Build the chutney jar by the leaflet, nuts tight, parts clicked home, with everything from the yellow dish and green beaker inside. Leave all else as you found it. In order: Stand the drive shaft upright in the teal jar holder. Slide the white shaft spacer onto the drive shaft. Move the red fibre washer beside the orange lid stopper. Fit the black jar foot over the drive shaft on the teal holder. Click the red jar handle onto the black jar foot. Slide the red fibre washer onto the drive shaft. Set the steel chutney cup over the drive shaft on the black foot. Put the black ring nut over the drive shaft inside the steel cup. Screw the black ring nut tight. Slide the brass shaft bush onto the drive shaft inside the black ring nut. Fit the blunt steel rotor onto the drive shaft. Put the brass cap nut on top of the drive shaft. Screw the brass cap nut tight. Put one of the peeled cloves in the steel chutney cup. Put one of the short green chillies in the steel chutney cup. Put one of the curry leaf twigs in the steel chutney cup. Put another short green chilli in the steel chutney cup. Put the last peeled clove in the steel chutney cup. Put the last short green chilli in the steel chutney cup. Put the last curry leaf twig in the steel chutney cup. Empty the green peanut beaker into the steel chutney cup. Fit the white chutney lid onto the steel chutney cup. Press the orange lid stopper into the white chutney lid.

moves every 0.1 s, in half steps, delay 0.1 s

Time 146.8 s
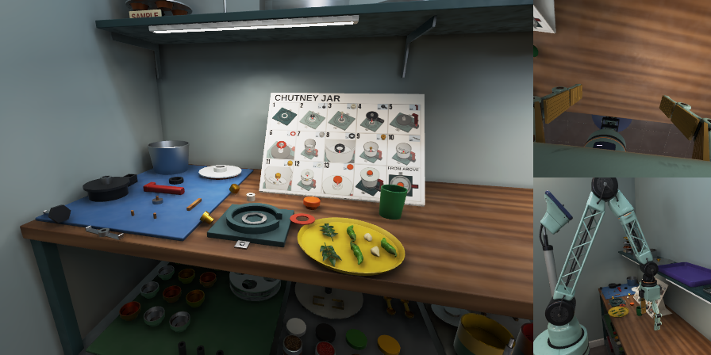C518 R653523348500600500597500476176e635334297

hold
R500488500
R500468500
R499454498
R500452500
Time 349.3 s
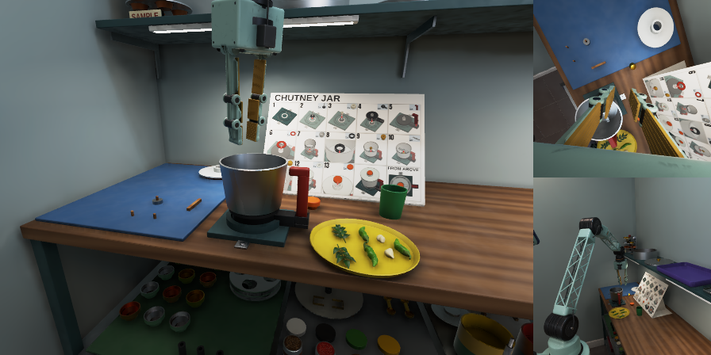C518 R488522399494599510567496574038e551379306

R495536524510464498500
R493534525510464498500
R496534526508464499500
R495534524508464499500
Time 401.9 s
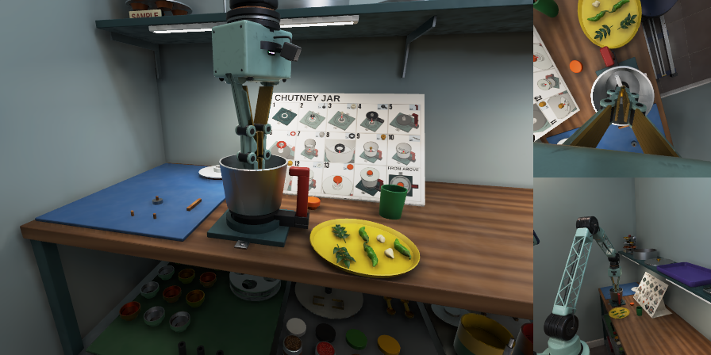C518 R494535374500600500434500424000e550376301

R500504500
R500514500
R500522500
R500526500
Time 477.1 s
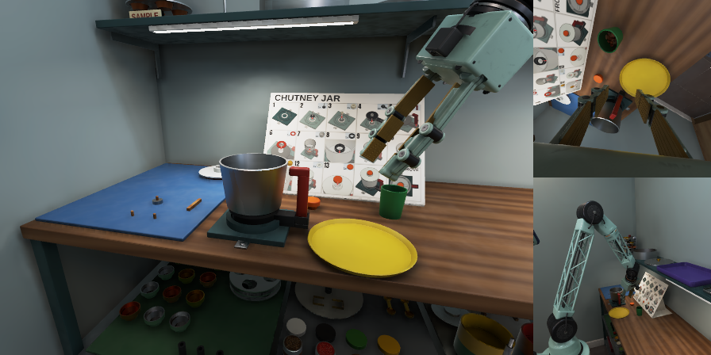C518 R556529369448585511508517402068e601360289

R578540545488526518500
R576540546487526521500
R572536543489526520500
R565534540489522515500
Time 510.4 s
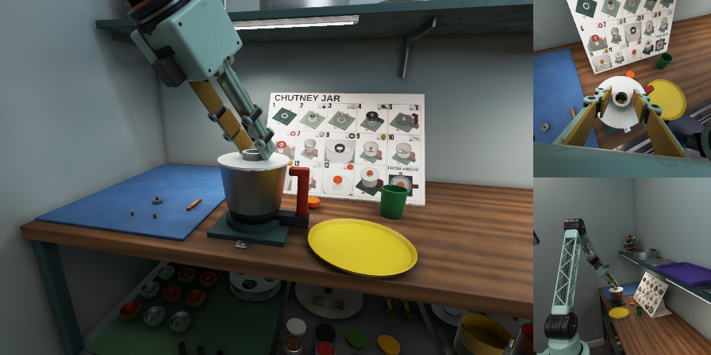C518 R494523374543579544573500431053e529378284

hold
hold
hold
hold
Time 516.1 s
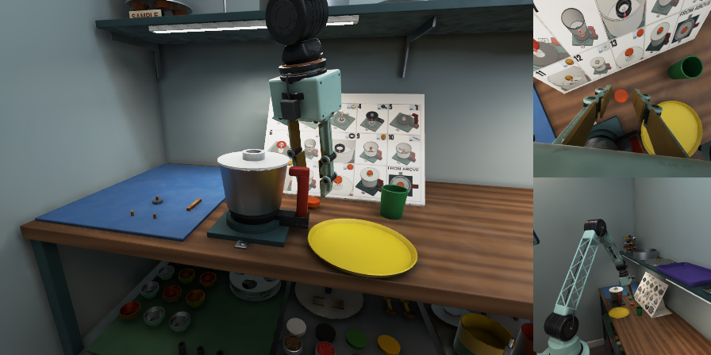C518 R528550397518597519572500431053e555381313

R504526505
R506528504
R503522503
R501512502
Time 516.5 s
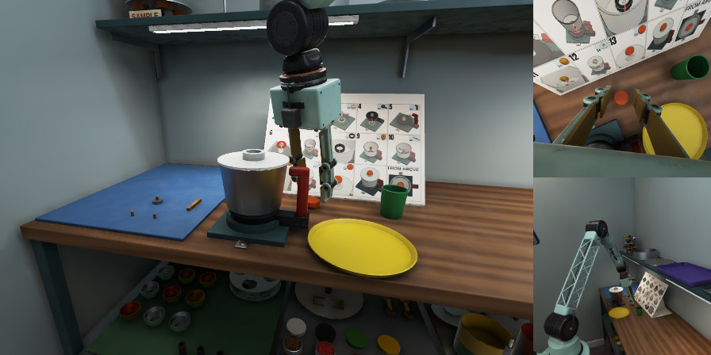C518 R529555398518597519572500431053e553384316

R501504502
hold
hold
R499500498500500500477
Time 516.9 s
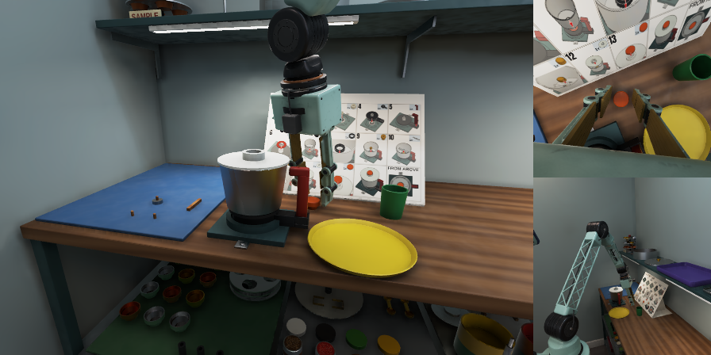C518 R530557398518597519572500431053e553385317

hold
R500500500
hold
hold
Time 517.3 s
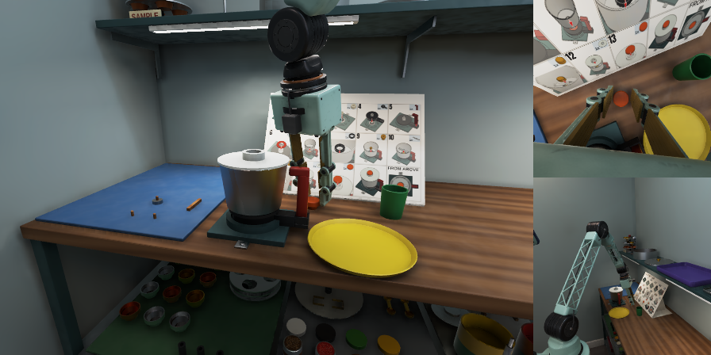C518 R529557398518597519572500431038e553385317

hold
hold
hold
hold
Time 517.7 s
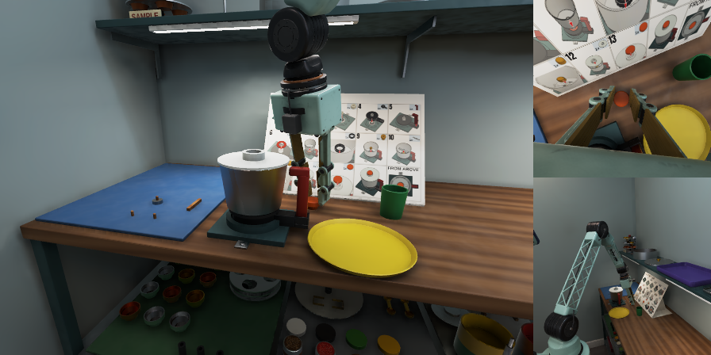C518 R529557398518597519572500431037e553385317

hold
hold
hold
R500498500
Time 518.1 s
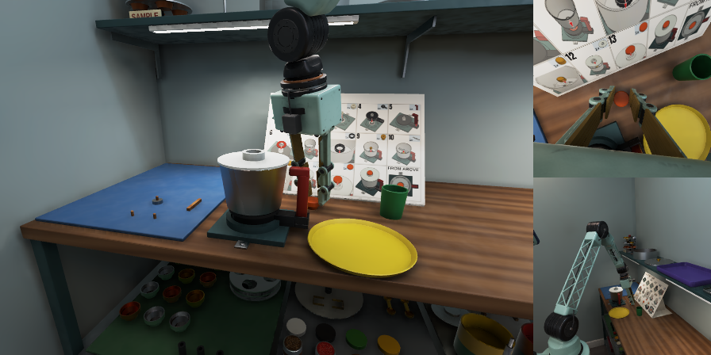C518 R529557398518597519572500431037e553385317

R500490500
R498478496
R492458490
R484438483
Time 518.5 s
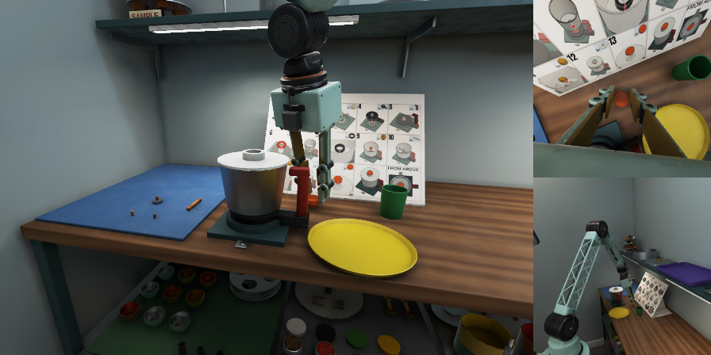C518 R529553398518597519572500431037e554382313

R474420470
R468414461
R464410456
R464410455
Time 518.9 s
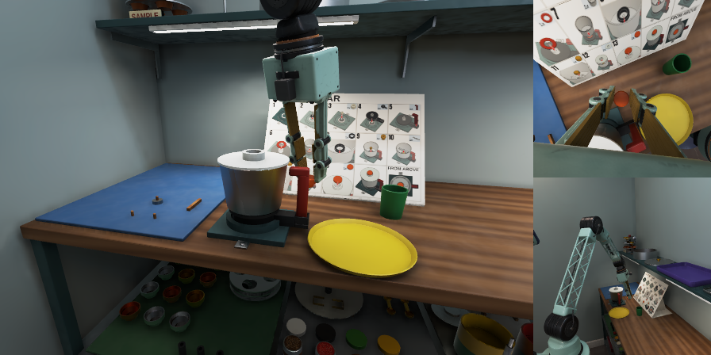C518 R524538392517596520572501431037e556375304

R464410455
R462410455
R460412456
R459416459
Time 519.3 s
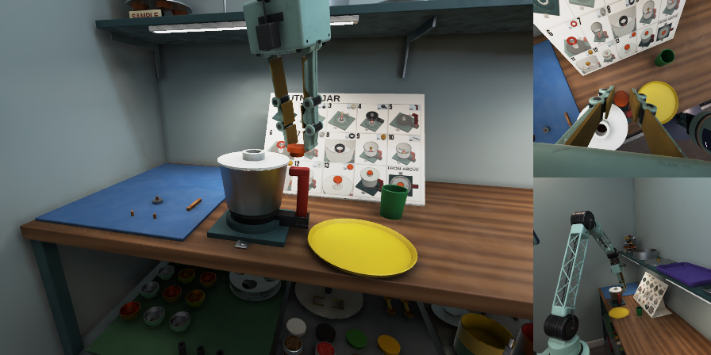C518 R516519382518596520572501431037e559368289

R447444468
R437478479
R434512493
R439534500
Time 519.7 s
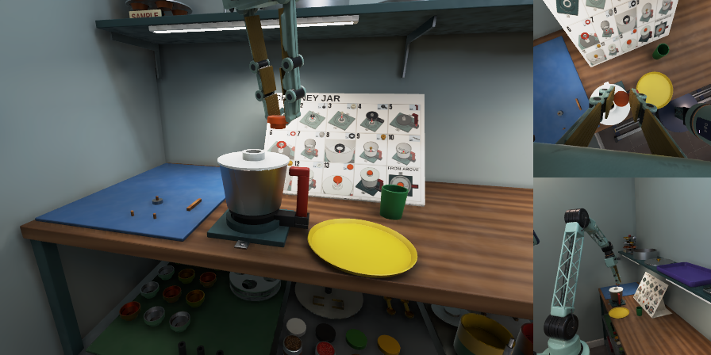C518 R505506375518596519572500431037e558365282

R458542503
R477534503
R492522501
R498514501
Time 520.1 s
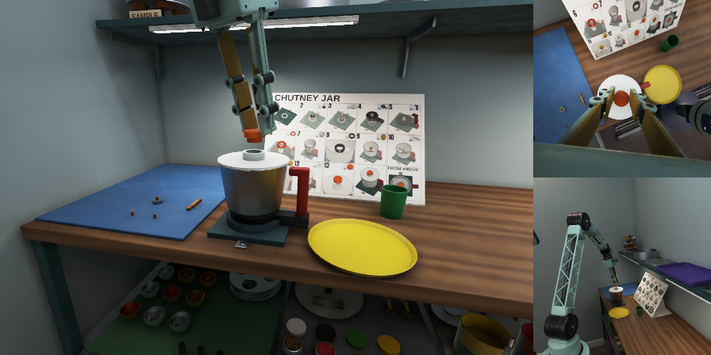C518 R496513375519596518572499431037e549370287

R500506500
hold
R500500500
hold
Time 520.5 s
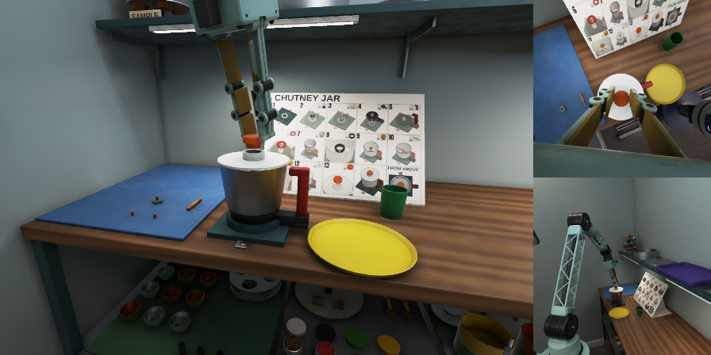C518 R495515375518597519572500431037e549370287

hold
hold
hold
hold
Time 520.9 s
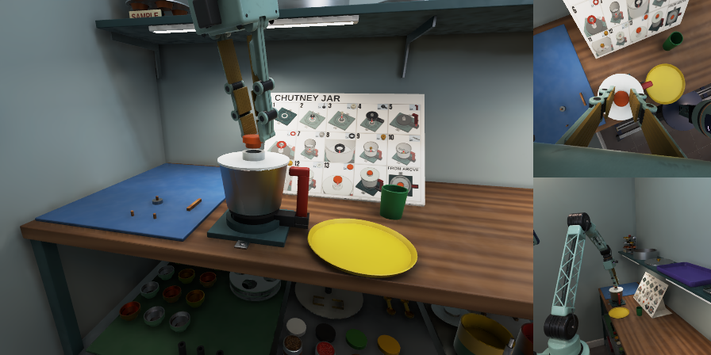C518 R495515375518597519572500431037e549370287

hold
hold
hold
hold
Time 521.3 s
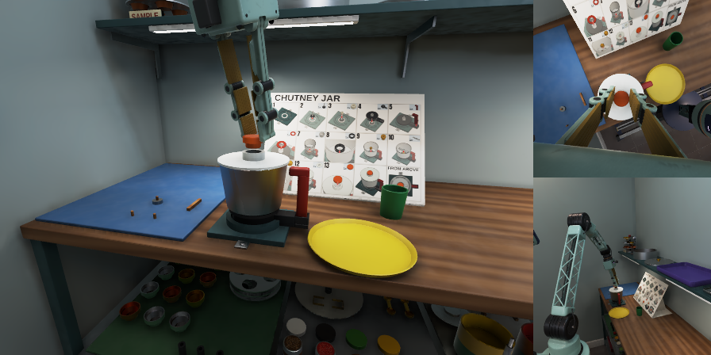C518 R495515375518597519572500431037e549370287

hold
hold
hold
hold
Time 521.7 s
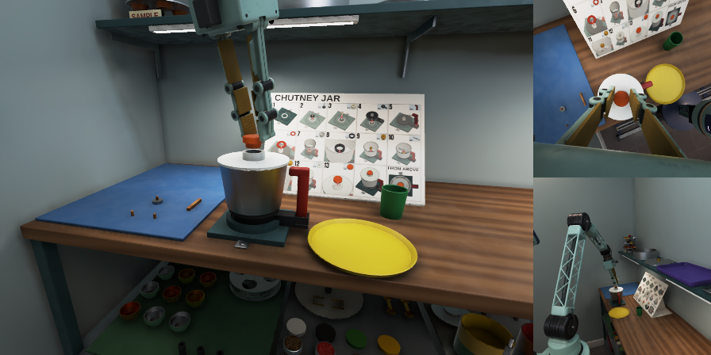C518 R495515375518597519572500431037e549370287

hold
R500504500
R501508502
R501510502
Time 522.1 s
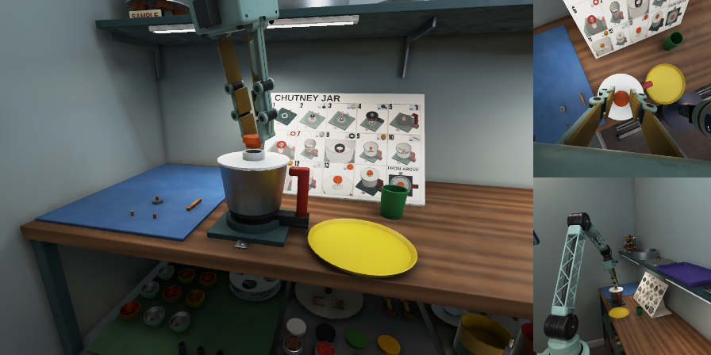C518 R495515375518597519572500431037e549370287

R502512499
R500510500
R500508500
hold
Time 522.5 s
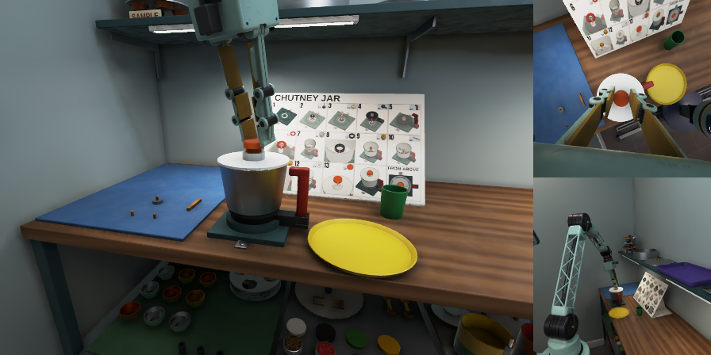C518 R496518375518597519572500431037e548371288

hold
hold
hold
hold
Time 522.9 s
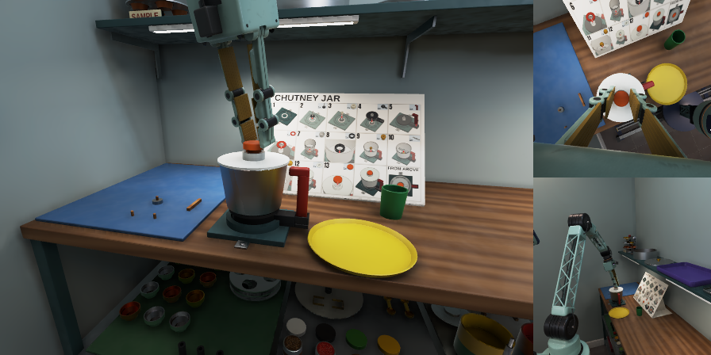C518 R496518375518597519572500431037e548371288

R500504500
R500510500
R501518502
R501520502
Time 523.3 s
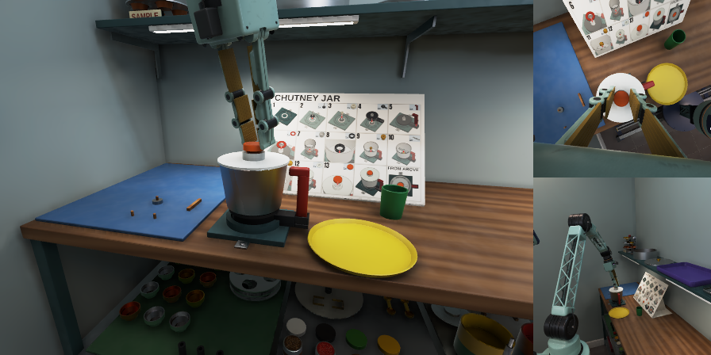C518 R496519375518597519572500431037e548371289

R503524501
R503530501
R503534501
R503538503
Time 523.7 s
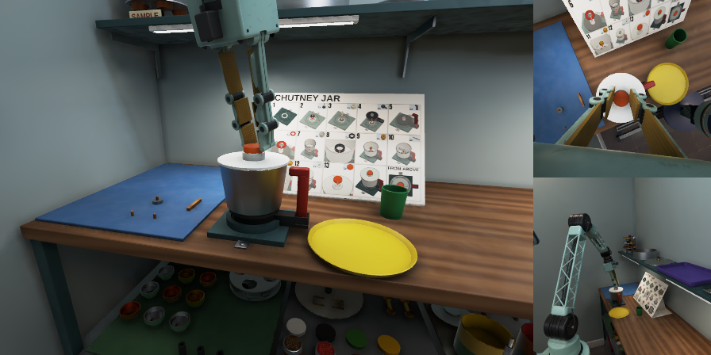C518 R496520375517597519572500431037e548371289

hold
hold
hold
hold
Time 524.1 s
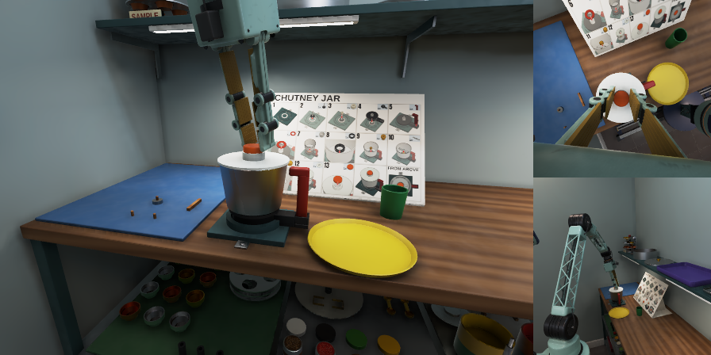C518 R496520375517597518572500431037e548372289

hold
R503534501
R503528501
R501518502
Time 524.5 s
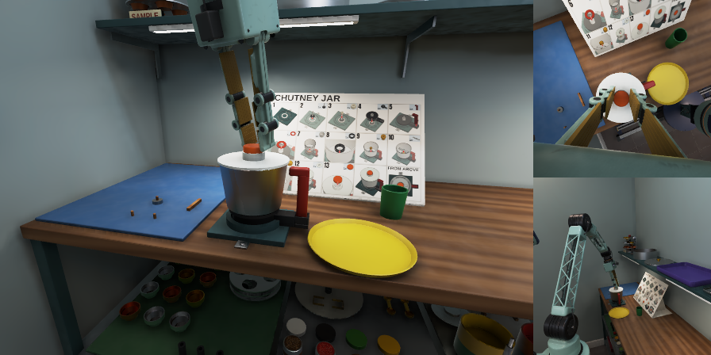C518 R496520375517597518572500431037e548372289

R500508500
R500502500
R500498500
hold
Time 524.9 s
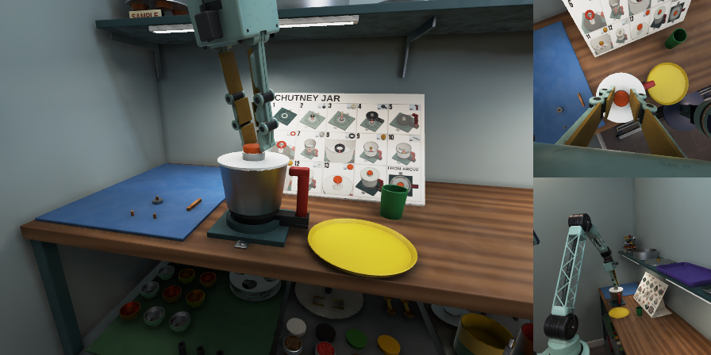C518 R496520375517597518572500431037e548371289

hold
hold
hold
hold
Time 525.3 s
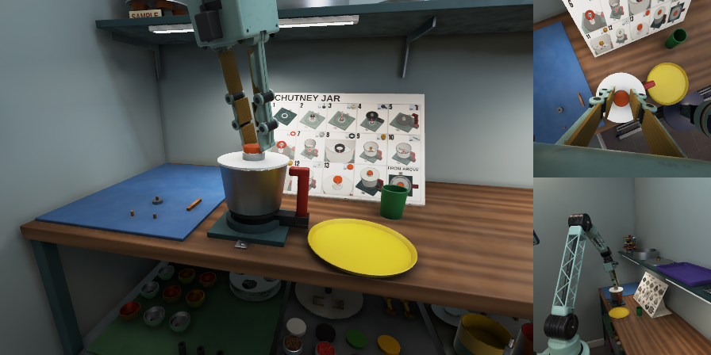C518 R496520375518597518572500431037e548371289

hold
hold
hold
hold
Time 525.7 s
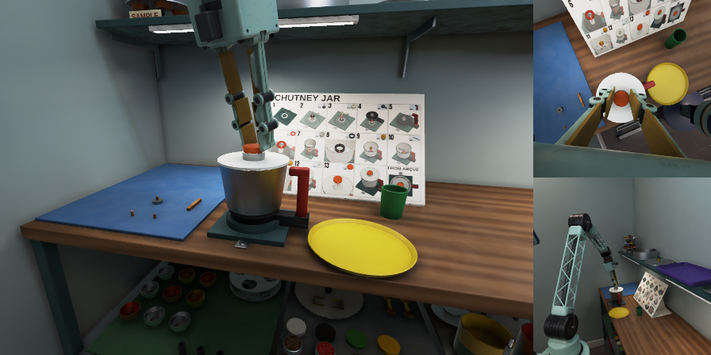C518 R496520375518597519572500431037e548371289

hold
hold
hold
hold
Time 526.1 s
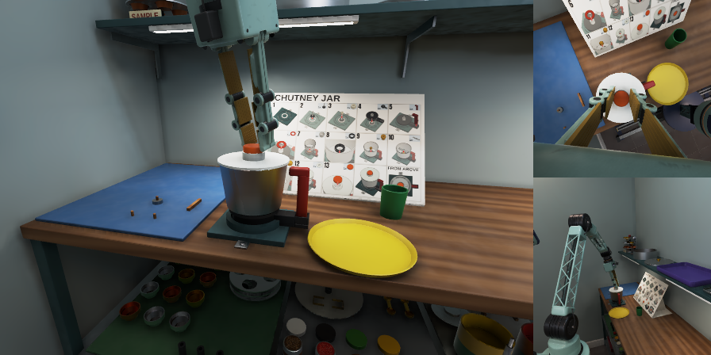C518 R496520375518597519572500431037e548371289

hold
hold
hold
hold
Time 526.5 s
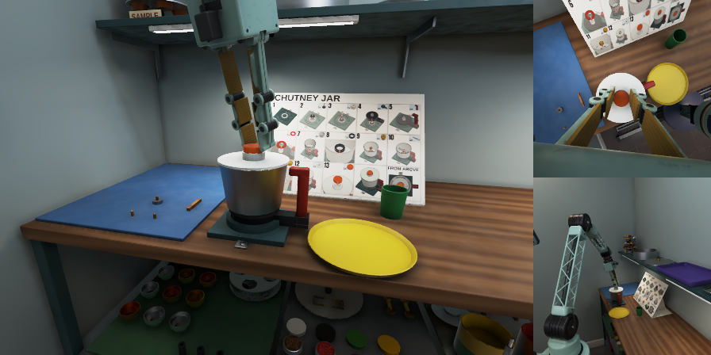C518 R496520375518597519572500431037e548371289

hold
hold
hold
hold
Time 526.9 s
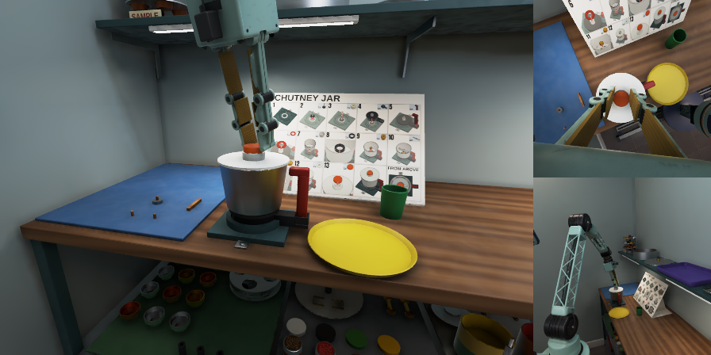C518 R496520375518597519572500431037e548371289

R500498500500500500512
hold
hold
hold
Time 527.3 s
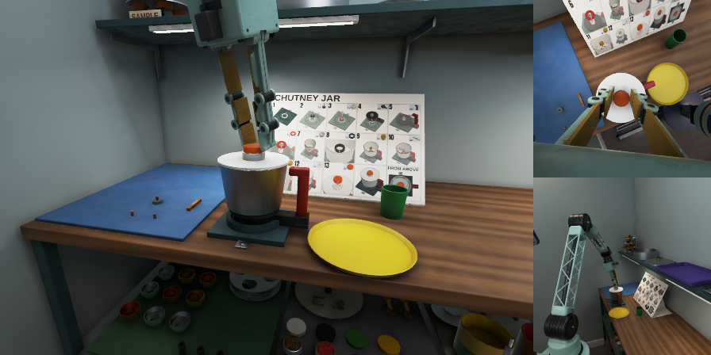C518 R496519375518597519572500431049e548371289

hold
hold
hold
hold
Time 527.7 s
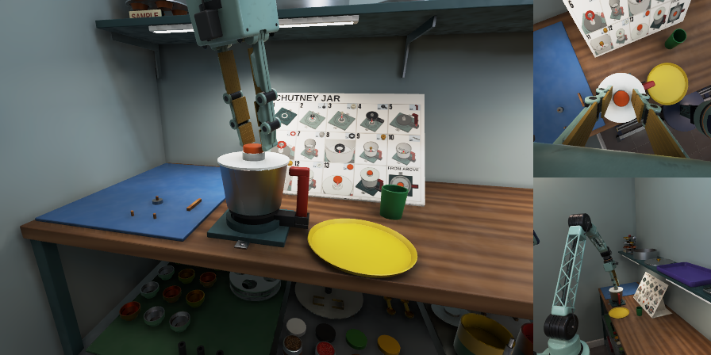C518 R496519375518597519572500431049e548371289

R500490500
R499478498500500500540
R499458492500500500540
R494442485500500500540
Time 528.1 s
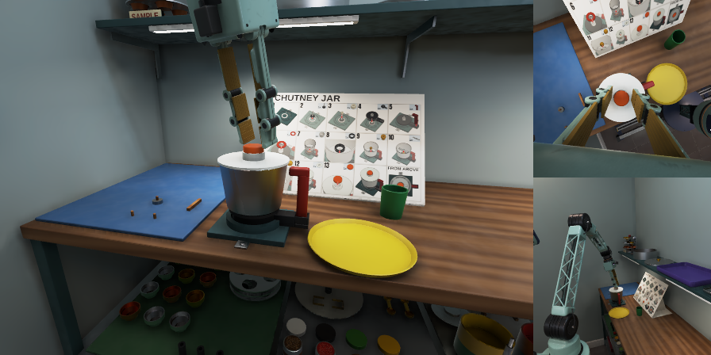C518 R495516375518597519572500431049e550370287

R491430480500500500540
R491430478499500498540
R491442480499500498540
R491454484500500500540
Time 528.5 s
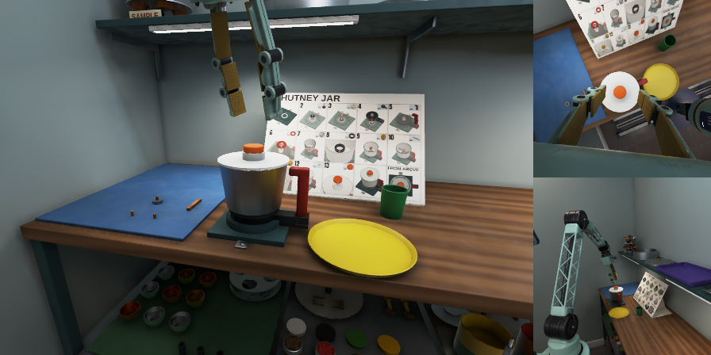C518 R494503371517597519573500431088e553366281

R495470489500500500528
R498482494
R499492498
R500498500
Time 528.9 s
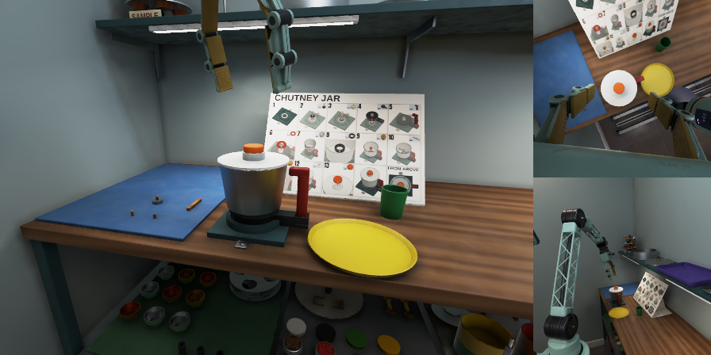C518 R493496369517597520573501431130e555364277

hold
hold
hold
hold
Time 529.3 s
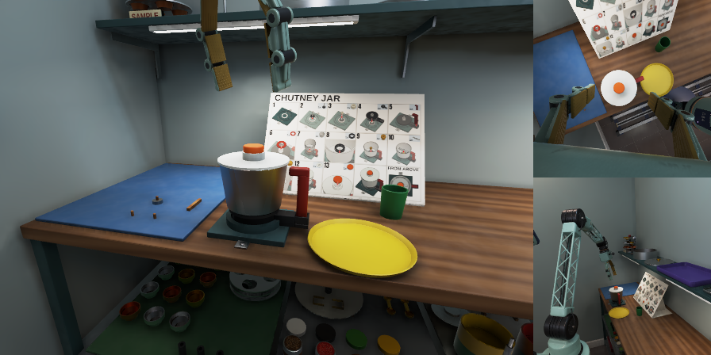C518 R493495369518597519573500431130e555365277

hold
hold
hold
hold
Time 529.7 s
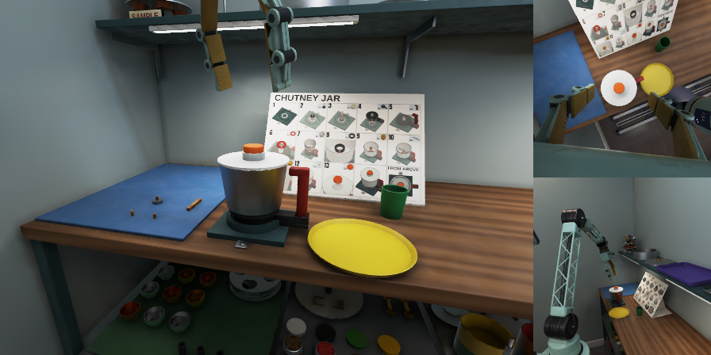C518 R493495369518597519573500431130e555365277

hold
hold
hold
hold
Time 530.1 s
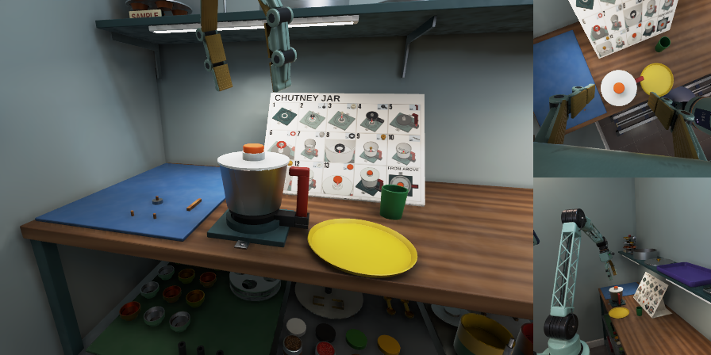C518 R493495369518597519573500431130e555365277

done
